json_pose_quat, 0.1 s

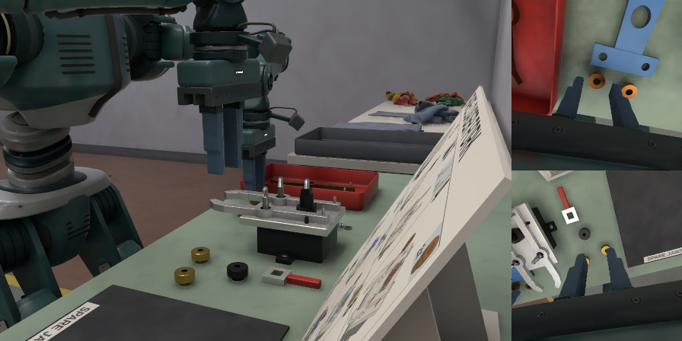R 468 -182 171, 0 1 -100, -9 -100 -1, 27. L 363 141 43, 0 0 -100, -1 -100 0, 36. Base. Camera 727 -672 294, -40 89 -24, 91 40 -2
{"right": {"position": [0.468, -0.182, 0.171], "rotation": [0.005, -0.999, 0.047, -0.001], "gripper": 0.027}, "left": {"position": [0.363, 0.141, 0.043], "rotation": [0.000, 1.000, -0.004, 0.001], "gripper": 0.036}, "base": [0.000, 0.000, 0.000]}

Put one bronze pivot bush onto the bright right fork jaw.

{"right": {"position": [0.458, -0.233, 0.166], "rotation": [0.002, -0.998, 0.065, 0.004]}}
